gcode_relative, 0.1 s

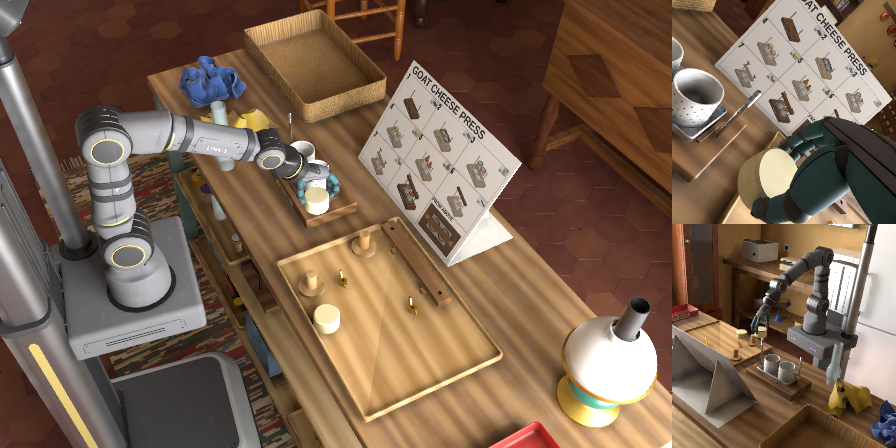R 463 32 962, 0 0 -100, 99 11 0, 51, tips 13 8 104, 18 71 105, 3 71 105. Camera 149 -1021 2084, 22 63 -74, 95 -32 1

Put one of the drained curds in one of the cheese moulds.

G91 G1 X-2.2 Y21.9 Z4.1 A0.0 B0.0 C1.2 S36.2
